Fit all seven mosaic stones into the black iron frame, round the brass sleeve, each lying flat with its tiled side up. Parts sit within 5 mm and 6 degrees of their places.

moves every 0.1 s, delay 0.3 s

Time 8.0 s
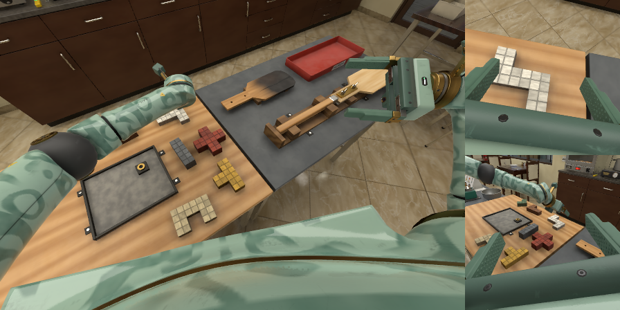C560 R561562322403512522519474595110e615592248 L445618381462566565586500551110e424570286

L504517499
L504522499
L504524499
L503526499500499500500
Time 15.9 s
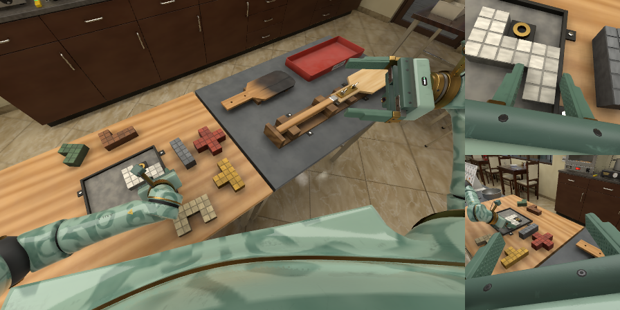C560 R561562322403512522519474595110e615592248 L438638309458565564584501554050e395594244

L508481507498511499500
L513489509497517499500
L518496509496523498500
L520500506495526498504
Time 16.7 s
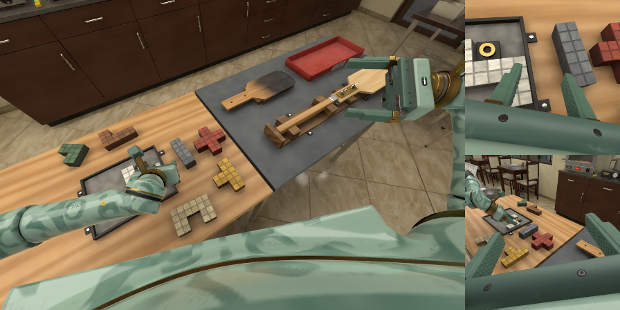C560 R561562322403512522519474595110e615592248 L448628313491571570599501512054e385581250

L520501484494528500500
L519501480494528501503
L518501476494528502500
L518501472495529502500
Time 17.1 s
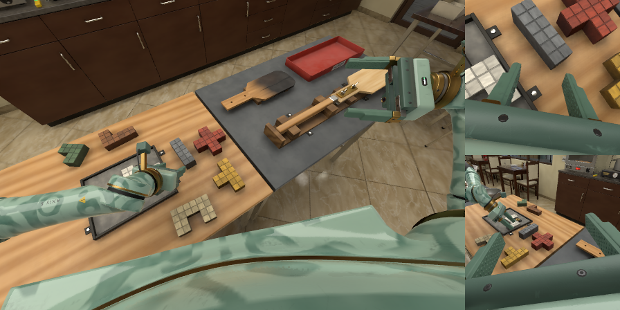C560 R561562322403512522519474595110e615592248 L455628310515576563597501475057e380574251

L518501468495529502500
L516501465495528503500
L514500463495525504500
L512501465496523503500
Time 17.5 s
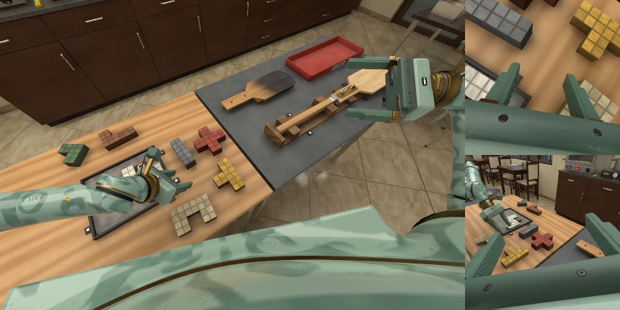C560 R561562322403512522519474595110e615592248 L464629297538581544575501434060e376565252

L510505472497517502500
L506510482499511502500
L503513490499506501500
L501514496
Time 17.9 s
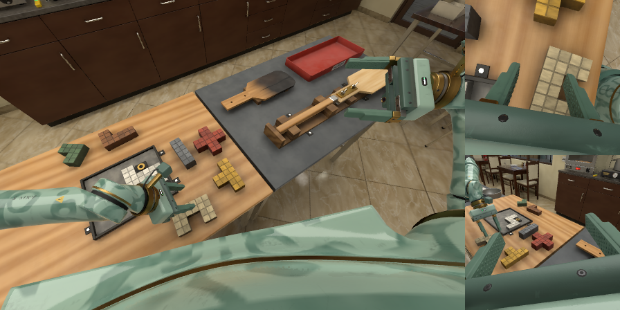C560 R561562322403512522519473595110e615592248 L468629285545585527552500414060e376561253

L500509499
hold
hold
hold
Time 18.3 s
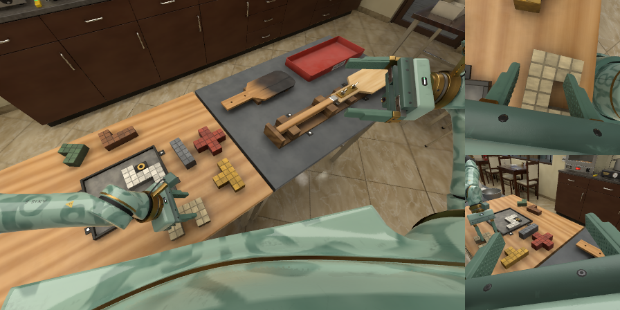C560 R561562322403512522519474595110e615592248 L470635281546586523545500411060e377563254

L498493502500499500500
L494487505500497500500
L486485512501492499500
L476488519502487498500
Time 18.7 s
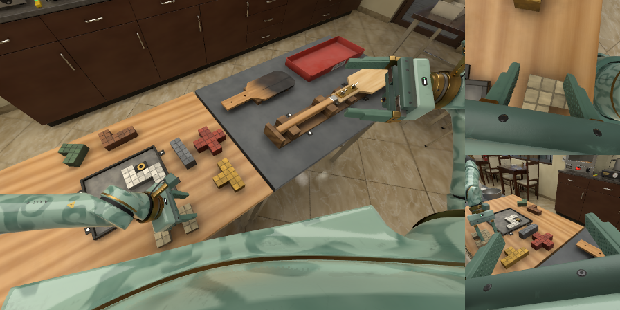C560 R561562322403512522519473595110e615592248 L470635281546586523545499411060e377564254

L465492529502481497500
L456497537503477497500
L451499540504474497500
L449499541504473497500
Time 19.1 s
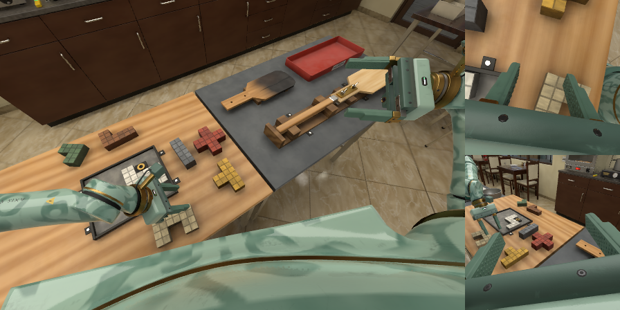C560 R561562322403512522519473595110e615592248 L462629287544584531558500418060e373559250

L448499541505473497500
L448499541505473498500
L447498541505472499500
L447498540505472499500
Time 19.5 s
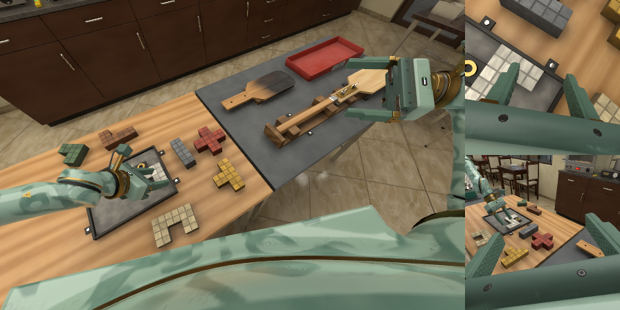C560 R561562322403512522519473595110e615592248 L439629307531580552586499450060e368556239

L447499539505473500500
L447499539506473501500
L447498539506473501500
L446499538505472501500
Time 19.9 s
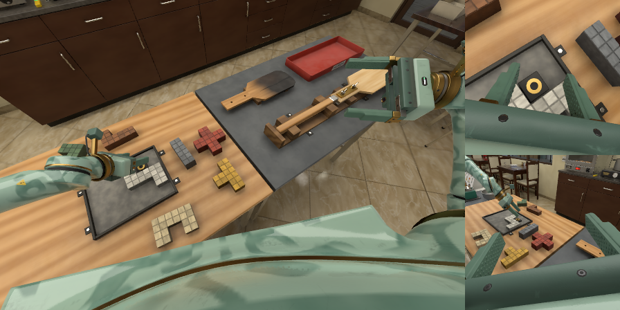C560 R561562322403512523519473595110e615592248 L419628322512576564599499483060e368556238

L447498537505472502500
L449498535505473503500e513508526
L452498533505475503500
L458499528504479502500
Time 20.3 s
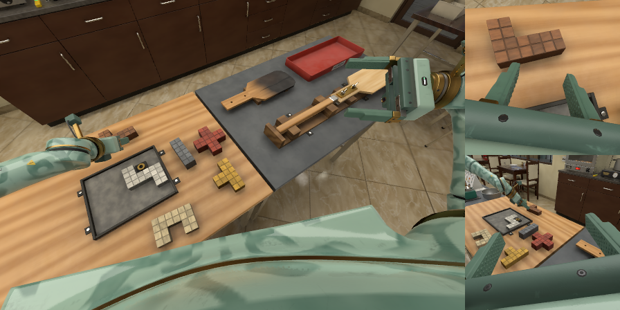C560 R561562322403512523519473595110e615592248 L396628339484571568597500523060e371560243

L470502520503484502500
L482505513502489502500
L492509506
L498511502
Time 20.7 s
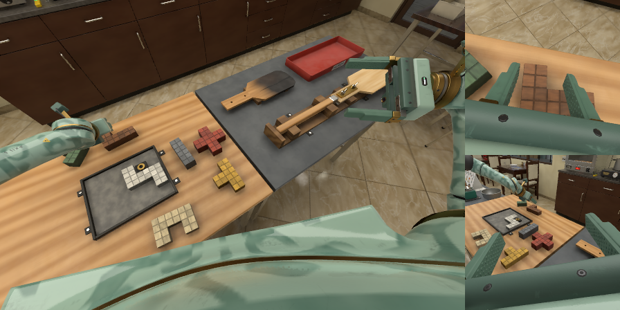C560 R561562322403512523519474595110e616592248 L375628353459566562583500556060e378564255

L500508500
hold
hold
L501500500
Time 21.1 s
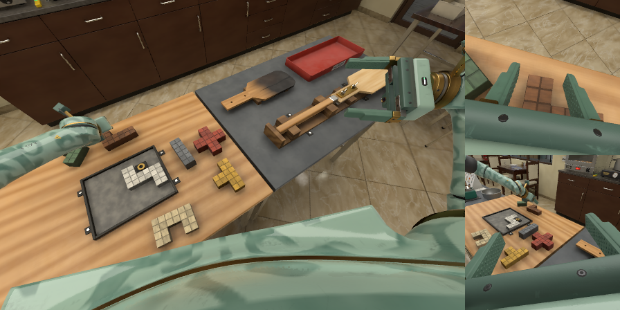C560 R561562322403512523519474595110e615592248 L373632355455566561580500559060e380566257

L501501500500499500500
L501504500
L501507500500499500500
L501512499
L501515499500499500500
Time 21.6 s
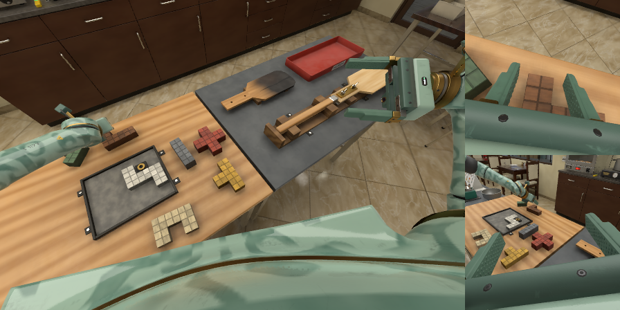C560 R561562322403512522519473595110e615592248 L373633355455566560580500560060e381567258

L501515500
L500510500
L500505499
hold
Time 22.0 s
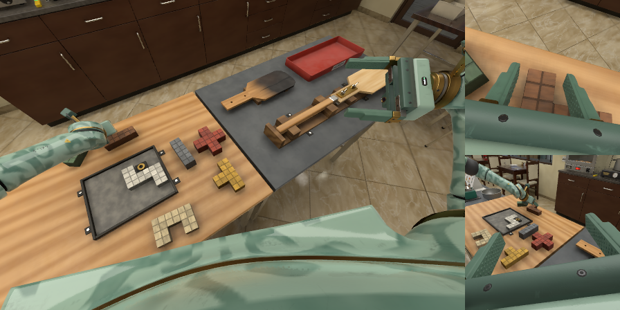C560 R561562322403512522519473595110e615592248 L374637355454566560579500561060e383569259

hold
L500500500500500500465
hold
hold
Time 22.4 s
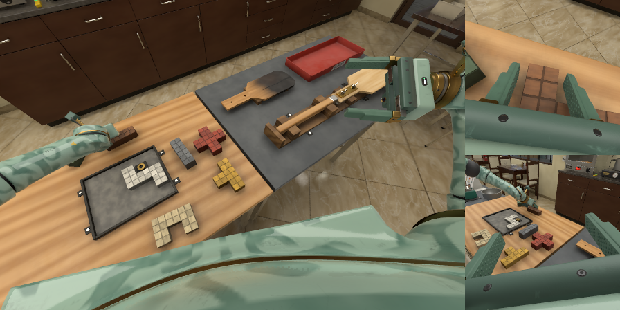C560 R561562322403512522519473595110e615592248 L374640355454566560579500561060e384571259

hold
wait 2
L501492498
L501484495
L501474487500501500500
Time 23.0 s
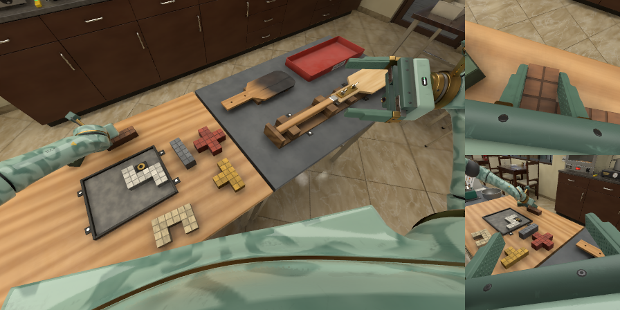C560 R561562322403512522519474595110e615592248 L374640355454566560579500561040e384571259

L501469476
L503474462500501499500
L504483451501502499500
L504492444501503500500
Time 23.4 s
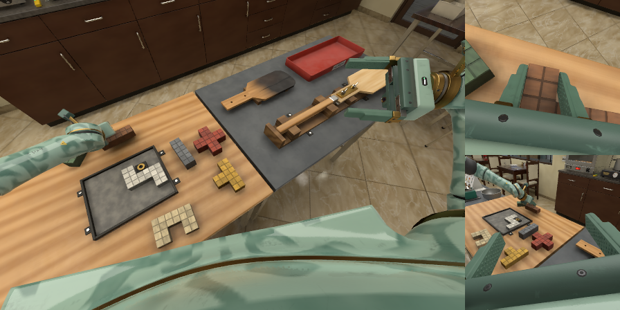C560 R561562322403512522519474595110e616592248 L374633351454566560580501560040e380568256

L504496441500503500500
L504499442
L504499447500502500500
L503499457500502500500
